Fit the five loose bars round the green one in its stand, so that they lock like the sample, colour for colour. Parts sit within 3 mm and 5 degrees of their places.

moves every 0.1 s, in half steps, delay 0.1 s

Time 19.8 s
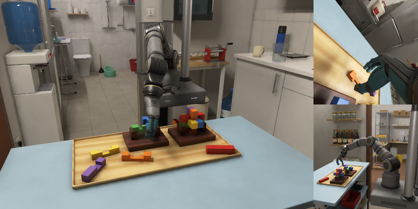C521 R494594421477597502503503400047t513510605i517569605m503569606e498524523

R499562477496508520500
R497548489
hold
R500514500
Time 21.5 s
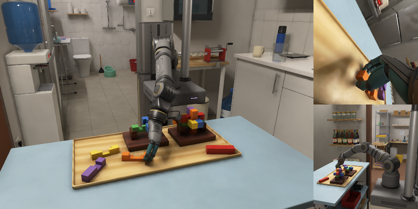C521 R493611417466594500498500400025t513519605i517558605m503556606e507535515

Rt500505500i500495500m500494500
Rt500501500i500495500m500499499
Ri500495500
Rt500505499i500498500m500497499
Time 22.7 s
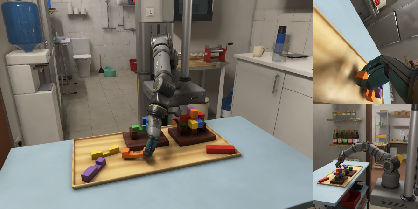C521 R493605417470595501494499400019t513521605i518553605m504553606e505533516

R481408525487550435500
R480412529481556429500
R479420531475558429500
R481424534470558431500
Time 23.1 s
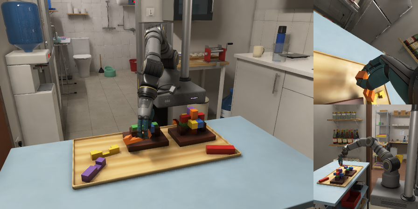C521 R491589421510599495462499407019t513521605i518553605m504553606e497522524

R483430534465558434500
R483436534458558436500
R484444535453558438500m500492497
R486452536449558443500
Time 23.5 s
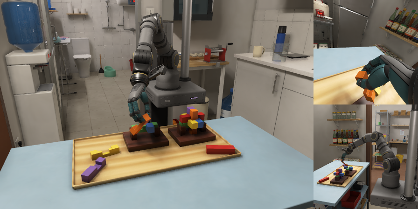C521 R489579425536588470437499422019t513521605i518553605m504553606e495513533

R488458536445558449500
R491468535441558456500
R491480535439556461500
R491510529445550469500
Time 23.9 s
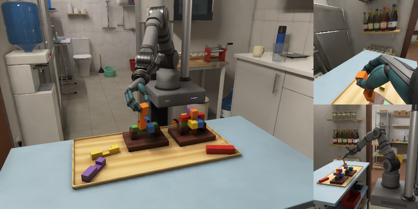C521 R488572430542561433415500447019t514521605i518553605m504552606e502505541

R490544524456540479500
R491574527470528488500
R494586532481518494500
R495572534
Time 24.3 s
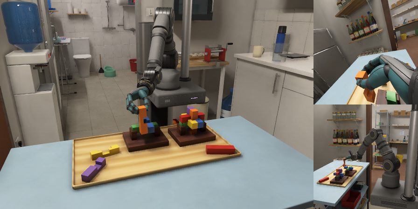C521 R486580434530537412405500467019t514521605i518553605m504552606e508507536

R498550531494504498500
R500526521
hold
hold
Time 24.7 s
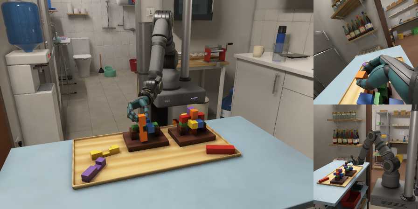C521 R486586439529534411405500469019t514521605i518553605m504552606e507509533

R500500500
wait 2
R499500502t500514496i500493498m500492496
R500500506503500503500
R499502508504500506500
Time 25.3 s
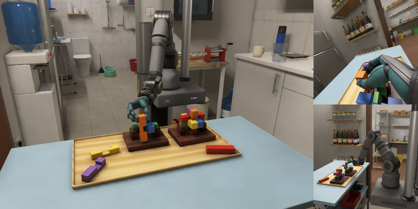C521 R486587439529534411405500469019t514521605i518553605m504552606e507509534

R501502511506500508500
R500502513506500508500
R500502513506500508500
R499504510
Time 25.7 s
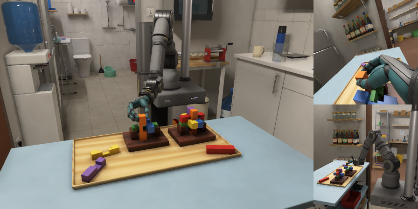C521 R486587441527539412405497469019t513521605i518553605m503552606e508508535

R499506508
R499506504501500503500
hold
R500500500
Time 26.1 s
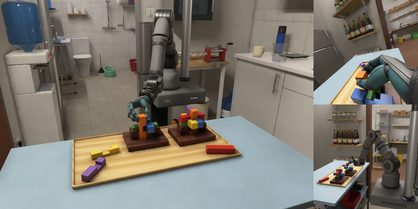C521 R486588442527540412405495469019t514521605i518553605m503552606e508508535

R500498500
R502496501
R501496503
R503498503
R505500504
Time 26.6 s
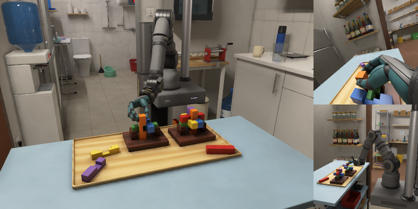C521 R486588442527540412405495469019t514521605i518553605m503552606e508508535

R505500504501500498500
R507500504503500499500
R504498506
R504498506
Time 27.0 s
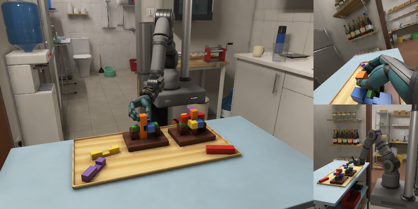C521 R487588443527540412405496469019t513521605i518553605m503552606e508508535

R504498506
R504498506
R504498506
R504500506
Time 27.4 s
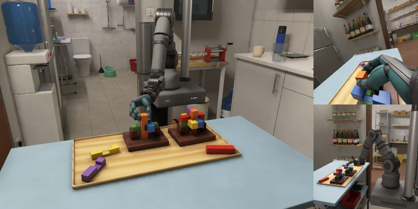C521 R487588444527541413405496469019t513521605i518553605m503552606e509507536

R504500506
R506500506503500499500
hold
R503502503
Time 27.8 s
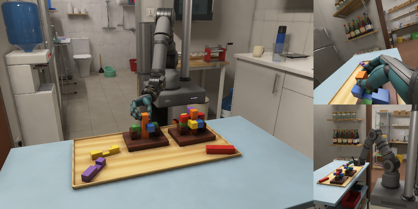C521 R488588445527541413405496469019t513521605i518553605m503552606e509507537

hold
hold
hold
R500500500498500499500t501511498i499495499m500493497
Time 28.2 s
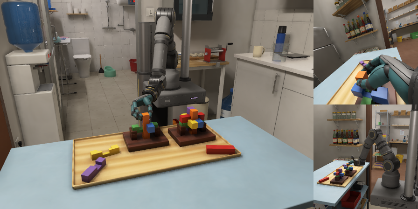C521 R489588445527542413405497469019t513521605i518553605m503552606e509506537

R500500500496500499500t500504499i500498499m500498499
R500500500498500499500t500499500i500501500m500501500
Rt500499500m500502500
R499500497502500501500t500499500i500502500m500502500
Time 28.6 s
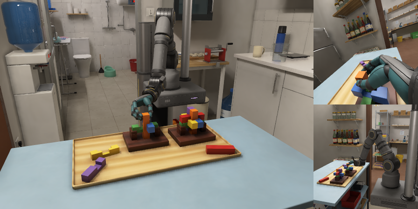C521 R489588446527541413405497469022t513519605i518554605m503553606e509507537

R498498499t500498500i500503500m500502500
R497486503t500495500i500507500m500507500
R497472510i500507500m500508500
R495452515t500498500
R494440517
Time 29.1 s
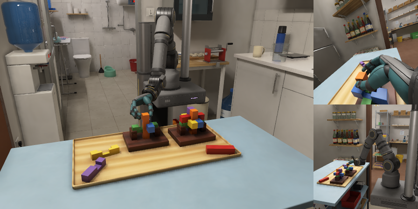C521 R488585446527541413405497469033t513515605i518560605m503560606e509504540

R496442513t499501499
R498452508
R499472502t499501500
hold
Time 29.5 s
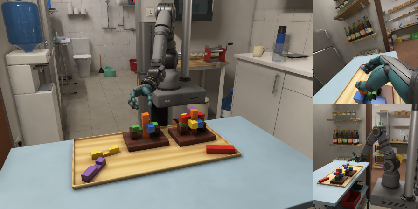C521 R488577448527541413405497469034t513516604i518562605m503562606e510501546

hold
hold
hold
B504500500
B517500500
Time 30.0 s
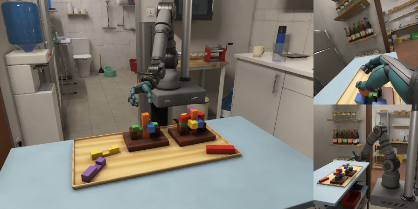C521 R488576448527541413405497469033t512516605i518562605m503562606e511500548

B533500500
B546500500
B550500500
B544500500
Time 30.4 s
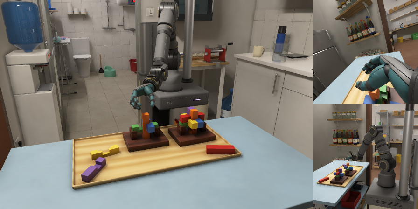C521 R492576435527541413405497469033t512516605i518562605m503562606e516500532

B529500500
hold
hold
R498496506
